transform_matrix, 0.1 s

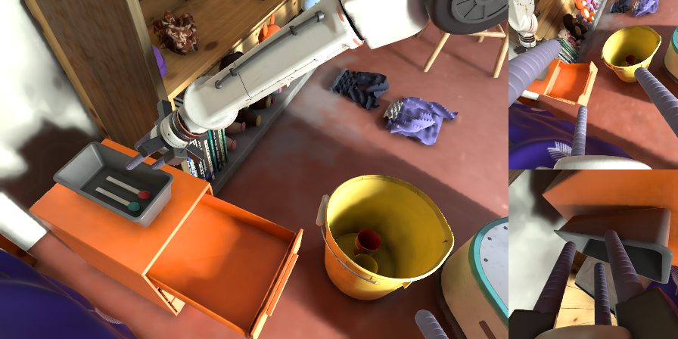R 890 -521 407, 70 -24 -67, -63 25 -74, 49. L 569 -21 558, -16 -88 -44, -93 29 -23, 116. Camera 744 -20 940, -13 -60 -79, -97 24 -3
right matrix: -0.343 -0.626 0.701 0.890 -0.939 0.249 -0.238 -0.521 -0.026 -0.739 -0.673 0.407; gripper: 0.049
left matrix: -0.328 -0.931 -0.163 0.569 -0.376 0.287 -0.881 -0.021 0.867 -0.228 -0.444 0.558; gripper: 0.116

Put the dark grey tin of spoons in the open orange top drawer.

right matrix: -0.342 -0.625 0.702 0.902 -0.939 0.248 -0.237 -0.526 -0.026 -0.740 -0.672 0.381; gripper: 0.041
left matrix: -0.329 -0.930 -0.162 0.569 -0.375 0.286 -0.882 -0.021 0.867 -0.229 -0.443 0.558
